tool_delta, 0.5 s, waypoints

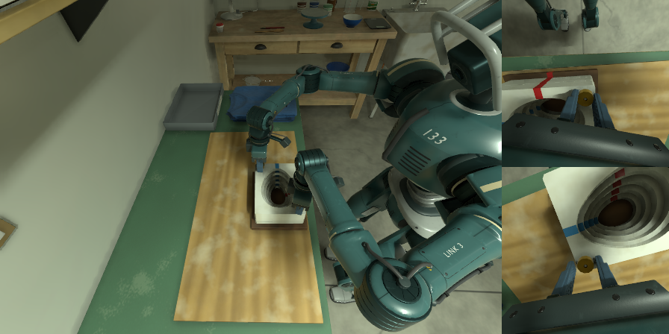R 9 636 550, 1 100 1, -10 1 -100, 37. L 127 637 373, 0 100 0, -31 0 -95, 26. Base. Camera 749, -3 76 65, 100 4 0

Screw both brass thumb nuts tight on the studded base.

R500499500500499420486 L500500500500500580511 B500500500
